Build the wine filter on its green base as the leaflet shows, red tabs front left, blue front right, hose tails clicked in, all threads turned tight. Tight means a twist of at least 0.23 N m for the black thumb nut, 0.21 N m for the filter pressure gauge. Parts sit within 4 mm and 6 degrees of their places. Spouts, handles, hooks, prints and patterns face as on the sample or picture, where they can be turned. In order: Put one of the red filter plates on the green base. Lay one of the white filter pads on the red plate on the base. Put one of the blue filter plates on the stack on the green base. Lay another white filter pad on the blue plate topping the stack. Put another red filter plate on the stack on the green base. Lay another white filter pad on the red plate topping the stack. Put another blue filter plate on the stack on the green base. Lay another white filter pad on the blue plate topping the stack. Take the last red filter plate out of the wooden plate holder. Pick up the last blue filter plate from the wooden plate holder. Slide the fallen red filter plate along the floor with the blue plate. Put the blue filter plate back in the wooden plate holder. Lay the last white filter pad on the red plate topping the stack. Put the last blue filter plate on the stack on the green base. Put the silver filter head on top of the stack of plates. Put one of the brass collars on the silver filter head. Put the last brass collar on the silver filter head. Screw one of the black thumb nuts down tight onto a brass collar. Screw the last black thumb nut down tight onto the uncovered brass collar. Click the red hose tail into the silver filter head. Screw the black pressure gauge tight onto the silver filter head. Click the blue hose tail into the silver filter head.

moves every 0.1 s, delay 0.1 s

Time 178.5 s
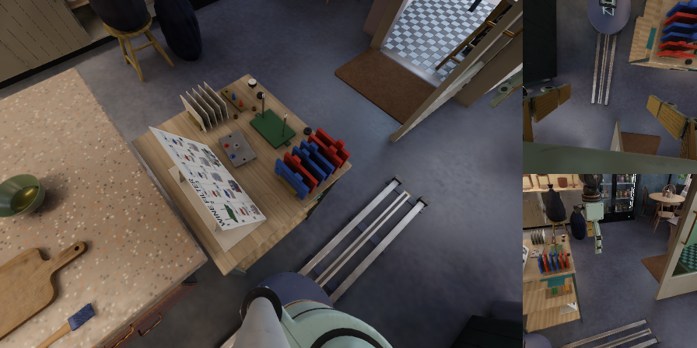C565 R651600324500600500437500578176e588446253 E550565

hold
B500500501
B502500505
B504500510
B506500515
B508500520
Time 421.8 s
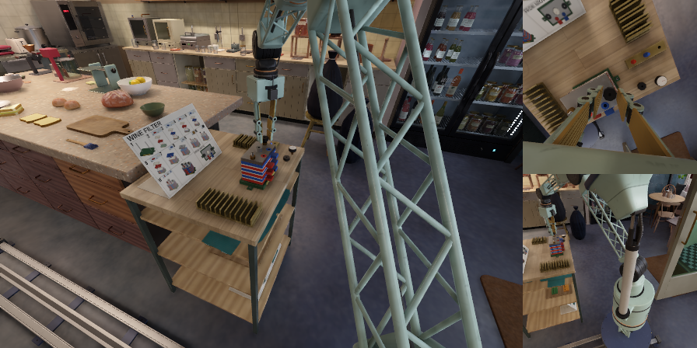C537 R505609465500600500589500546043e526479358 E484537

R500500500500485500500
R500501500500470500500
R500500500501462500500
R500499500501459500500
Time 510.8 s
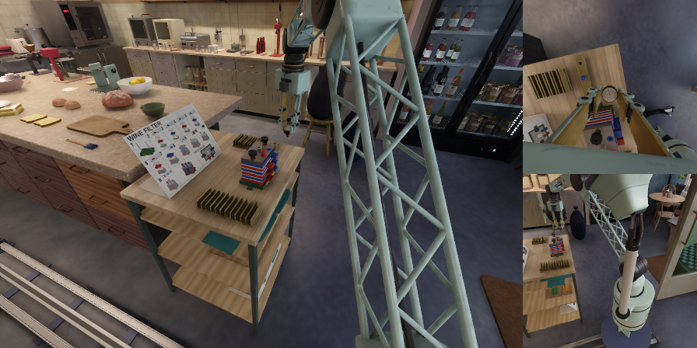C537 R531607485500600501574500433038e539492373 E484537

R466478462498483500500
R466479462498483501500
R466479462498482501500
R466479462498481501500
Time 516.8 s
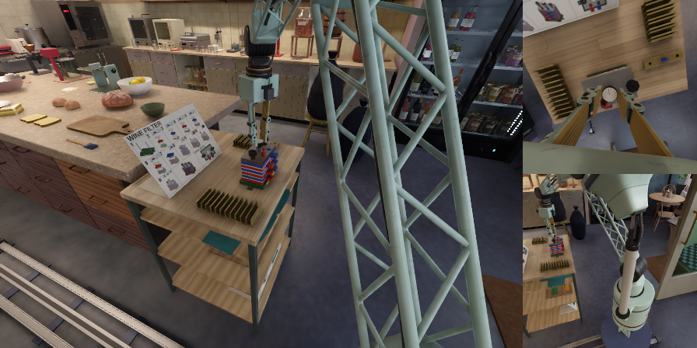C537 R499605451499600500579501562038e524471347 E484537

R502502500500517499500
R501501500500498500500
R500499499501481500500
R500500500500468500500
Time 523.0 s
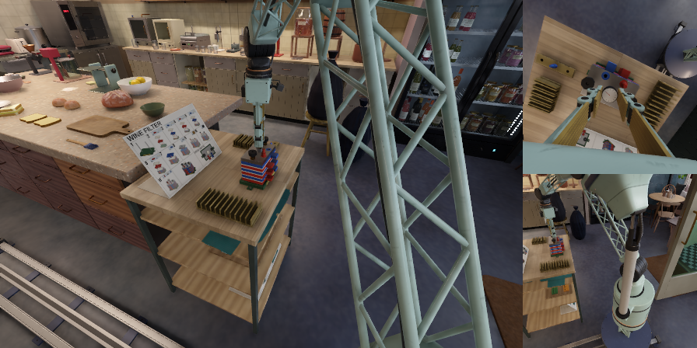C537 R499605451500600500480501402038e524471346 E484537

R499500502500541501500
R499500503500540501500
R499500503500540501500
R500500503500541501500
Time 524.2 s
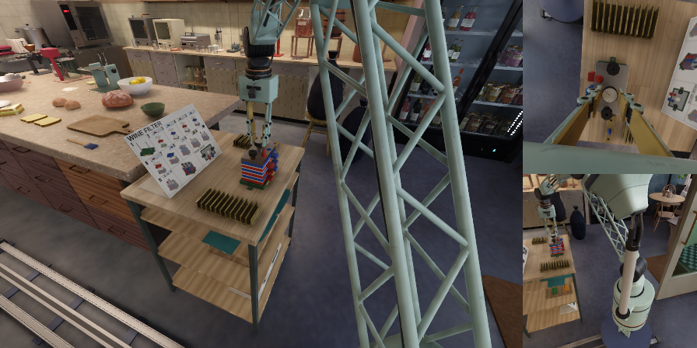C537 R499605451500600500412500547038e524471347 E484537

R502500503501541500500
R502500503501541500500
R503500503501541500500
R503500502501540500500
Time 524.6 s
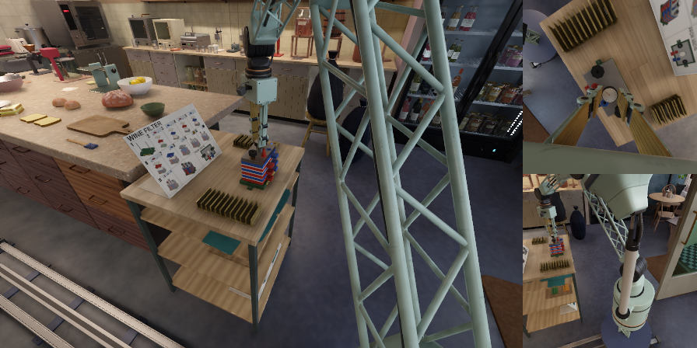C537 R498605451499600500456500590038e524471347 E484537

R503500502501541500500
R503500502501541499500
R503500502500541499500
R503500501500541500500
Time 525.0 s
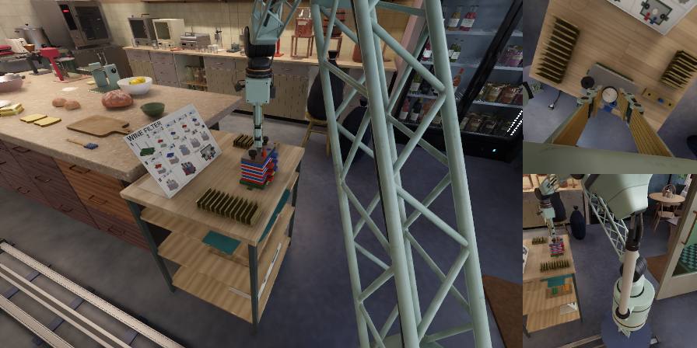C537 R498605451499600500517500599038e524471347 E484537

R503500501501541500500
R503500501500541499500
R503500500500540499508
R503500500500532499500
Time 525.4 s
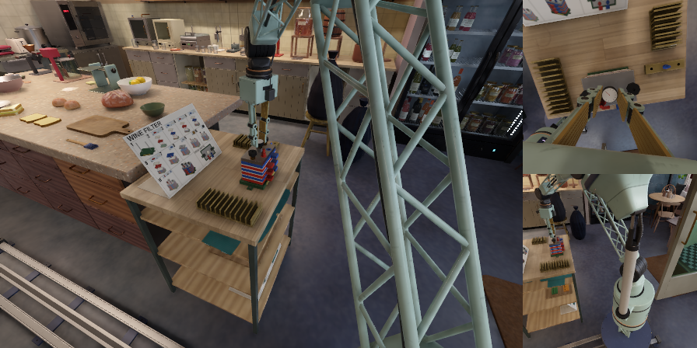C537 R498606451499600500571501570038e524471347 E484537

R502500500500522500500
R500501501500504500500
R500499500500485500500
R500499500500470500500
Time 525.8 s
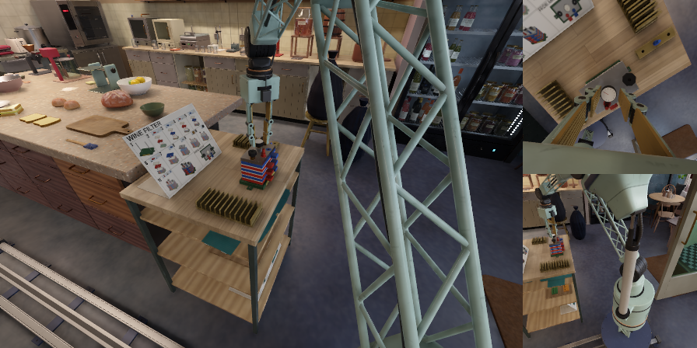C537 R499606451499600501590500544046e524471347 E484537

R500500500500462499500
R500500500500459499500
R499500500500459500500
R500500500500459500500
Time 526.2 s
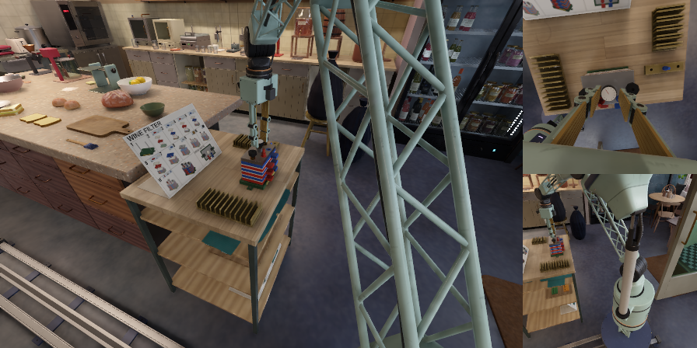C537 R499605451500600500556500583046e524471347 E484537

R500500500501459500500
R500500500500459500500
R500500499500460500500
R500501500500460500500
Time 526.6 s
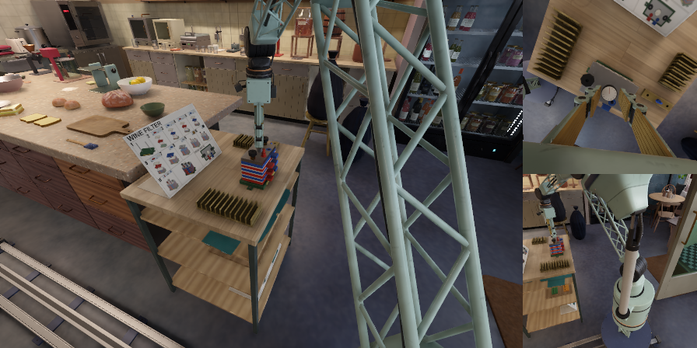C537 R499605451500600501496499600046e524471347 E484537

R500500500500459500500
R500500501500459500500
R500500500500459499500
R500500499501459499500
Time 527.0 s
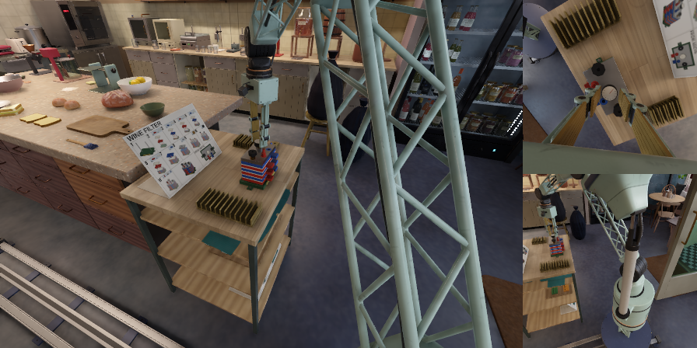C537 R499606451499600500439499579046e524471347 E484537

R500500500501459500500
R500500500500460500500
R500500500500460500500
R500500500500459500500
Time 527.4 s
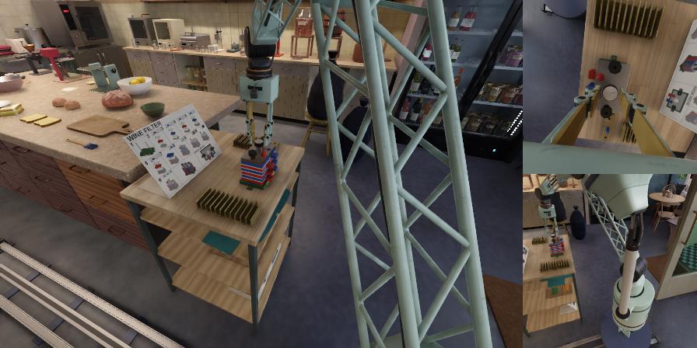C537 R499605451499600501404499529046e524471346 E484537

R501500500500459499500
R500500500500459499500
R499500500500460500500
R500500500500460500500
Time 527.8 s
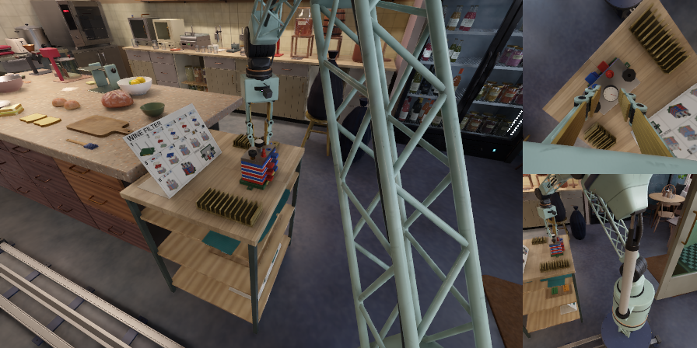C537 R499606451500600501405500467046e524471347 E484537

R500500500500459500500
R500500500500459500500
R500500500501459500500
R500500500501459500500
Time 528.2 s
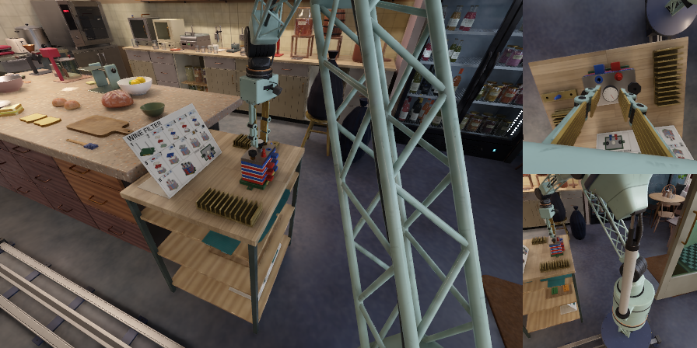C537 R499605451499600500442500419046e524471347 E484537

R500499500500459499500
R500500500500460499500
R500501500500459500500
R500500500500459500500
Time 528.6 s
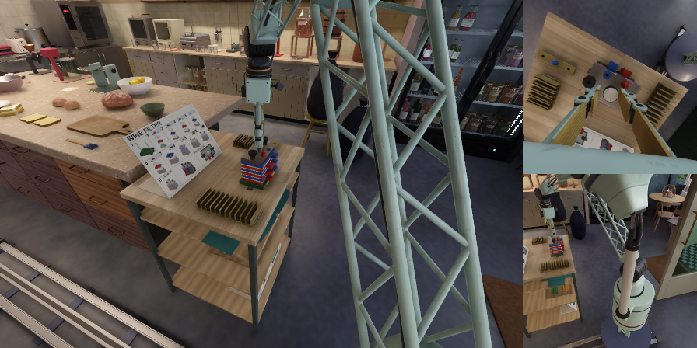C537 R499605451500600500500500400046e524471347 E484537

R500500500500459500500
R500500500500460500500
R501500500501460500500
R500500500501459500500
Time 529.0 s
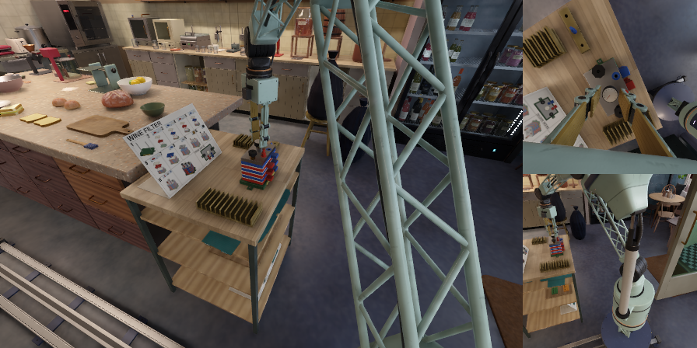C537 R499605451499600500559501419046e524471347 E484537

R500500500500459499500
R500500500500460499500
R500501500500461500489
R500499499500467500500
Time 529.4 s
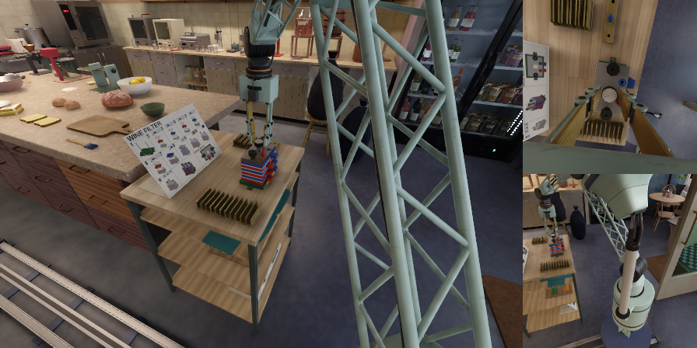C537 R499606451500600500595500468046e524471347 E484537

R500500500500476500500
R500500500500487500500
hold
hold
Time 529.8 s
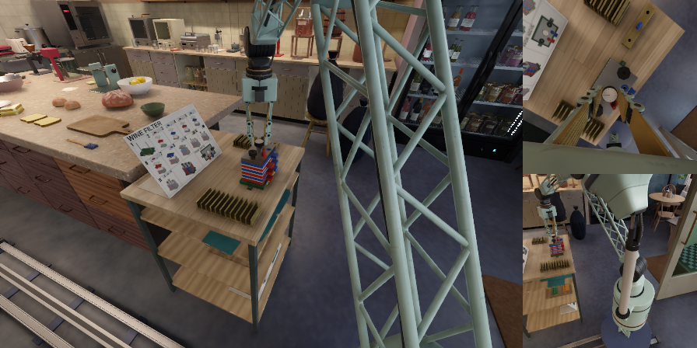C537 R499605451499600501600501505038e524471347 E484537

hold
hold
R501500500500510500500
R501500500500520500500
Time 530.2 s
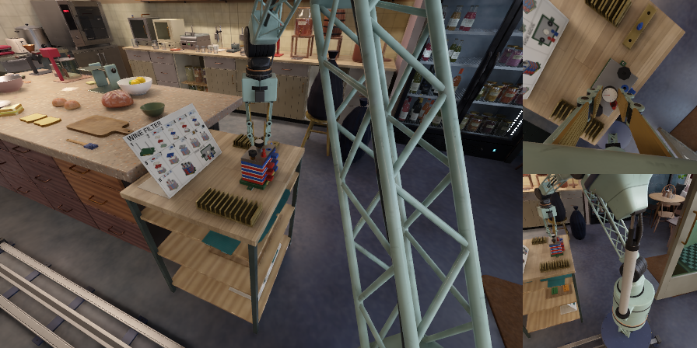C537 R499605451499600501600501504038e524471347 E484537

R501500500500530500500
R501500500500538500500
R501500500500542500500
R501500500500541500500
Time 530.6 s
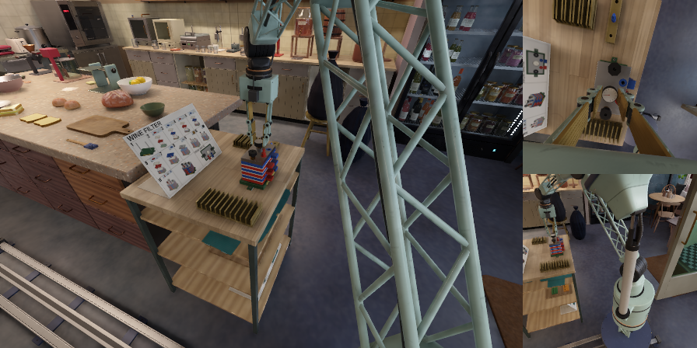C537 R499605451500600501591501457038e524471347 E484537

R500500500500541501500
R500500500500541501500
R500500501500541500500
R500500501500541500500
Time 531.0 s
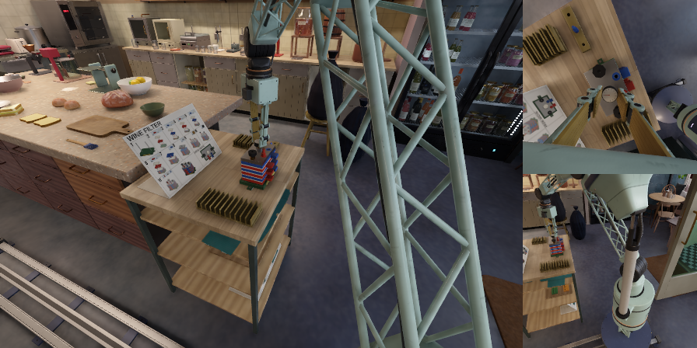C537 R499606451500600501549501413038e524471347 E484537

R500500501500541501500
R500500501500541501500
R500500501500540501500
R500500502500540500500
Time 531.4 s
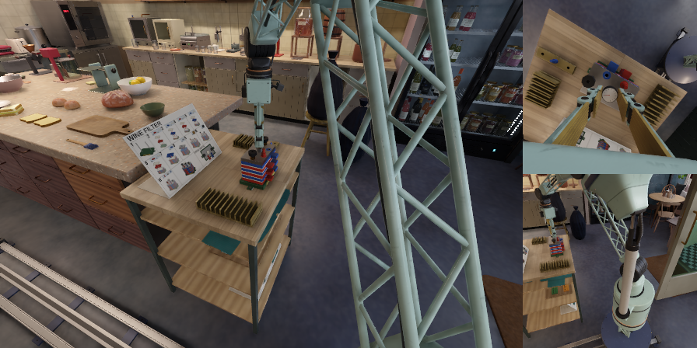C537 R499606451500600500489500401038e524471347 E484537

R500500502500541500500
R500500502500541501500
R500500502500541501500
R500500503500540501500
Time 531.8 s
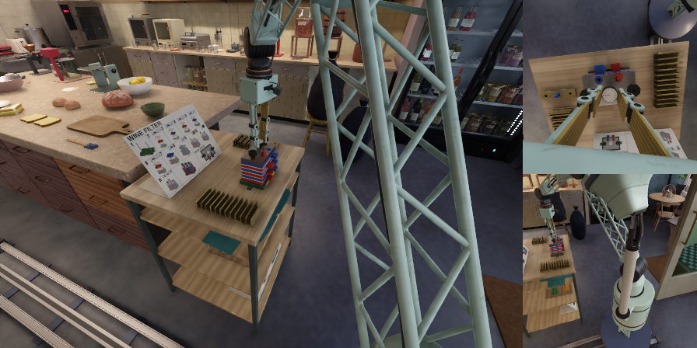C537 R499606451500600500433500426038e524471347 E484537

R500500503500540501500
R500500503500541500500
R500500503500541501500
R501500503501541501500
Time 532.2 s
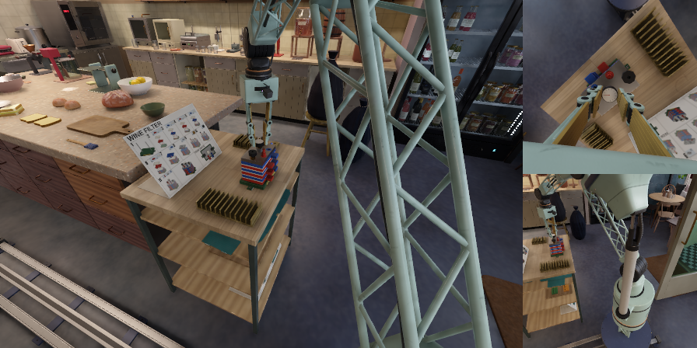C537 R499606451500600500402500478038e524471347 E484537

R501500503501540500500
R501500503500541500500
R501500503501541501500
R502500503501541500500
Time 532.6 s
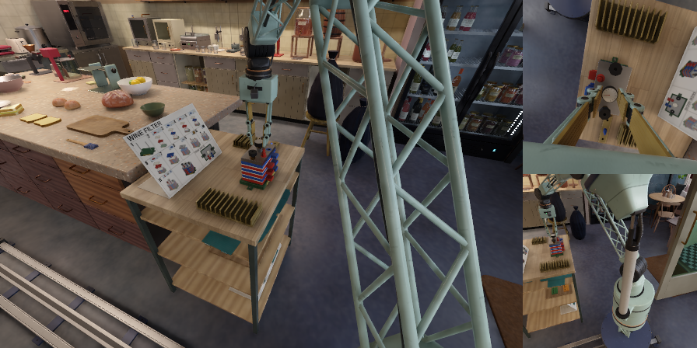C537 R499606451500600499408500539038e524471347 E484537

R502500503501540500500
R502500503501539500500
R502500503501533500500
R502500502501524500500
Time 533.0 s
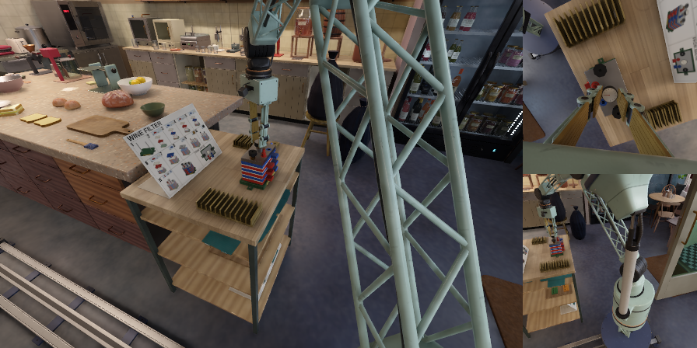C537 R498606451499600500446500584038e524471347 E484537

R502500502501513500500
hold
hold
R503500502501509499500
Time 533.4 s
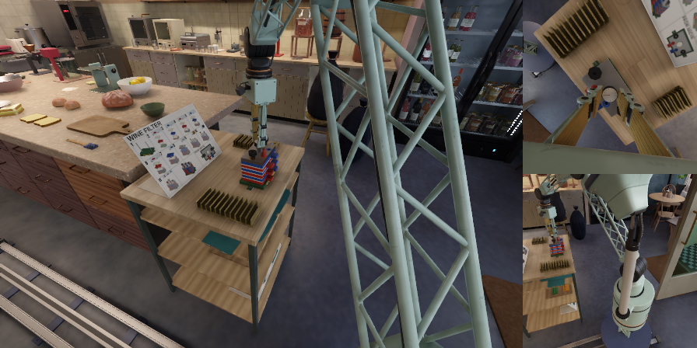C537 R498606451499600500461500592038e524471347 E484537

R503500502501519499500
R503500502501529500500
R503500502500537500500
R502500502500541500500
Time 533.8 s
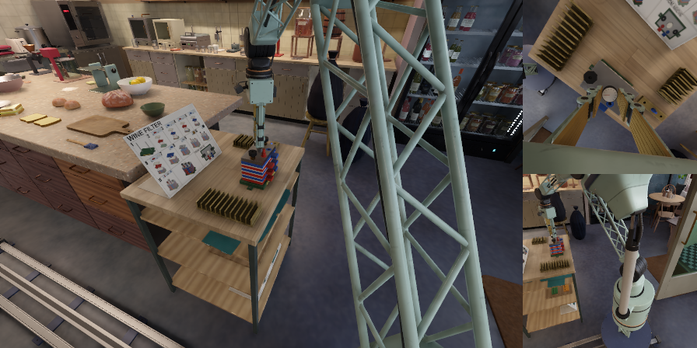C537 R499606451499600500492500600039e524471347 E484537

R501500502500542499500
R499500502501543499506
R499500503500543500500
R499500503501543500500
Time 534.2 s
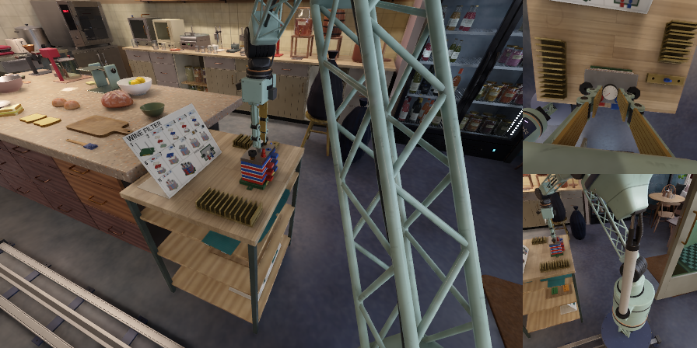C537 R499606451500600500550500586039e524471347 E484537

R499500503501541501500
R500500503501536500500
R500500503500527500500
R500500502501515499500
